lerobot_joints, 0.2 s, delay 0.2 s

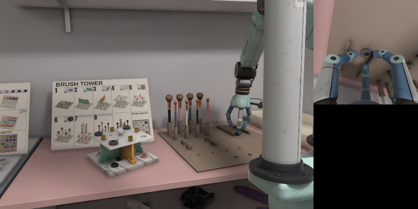R joints 12 52 82 6 40 -110, 575 -110 50, 4 5 -100, -6 100 4, 41, tips 0 -29 147, 24 14 146, -25 14 147. Torso joints 313. Base. Camera -365 461 369, 96 -20 -20, -21 -98 -2
{"j1.pos": 11.8, "j2.pos": 51.7, "j3.pos": 82.4, "j4.pos": 6.4, "j5.pos": 39.6, "j6.pos": -109.8, "grip.pos": 29, "thumb_x.pos": 0.0, "thumb_y.pos": -29.0, "thumb_z.pos": 146.7, "index_x.pos": 24.4, "index_y.pos": 14.0, "index_z.pos": 146.4, "middle_x.pos": -24.5, "middle_y.pos": 14.0, "middle_z.pos": 146.8, "t1.pos": 313.0, "forward.pos": 0.0, "left.pos": 0.0, "turn_left.pos": 0.0}

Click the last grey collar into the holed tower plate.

{"j1.pos": 11.6, "j2.pos": 54.2, "j3.pos": 81.7, "j4.pos": 6.2, "j5.pos": 38.1, "j6.pos": -103.4, "grip.pos": 29, "thumb_x.pos": 0.0, "thumb_y.pos": -29.4, "thumb_z.pos": 146.7, "index_x.pos": 24.8, "index_y.pos": 14.2, "index_z.pos": 146.3, "middle_x.pos": -24.9, "middle_y.pos": 14.1, "middle_z.pos": 146.8, "t1.pos": 313.0, "forward.pos": 0.0, "left.pos": -0.1, "turn_left.pos": 0.0}
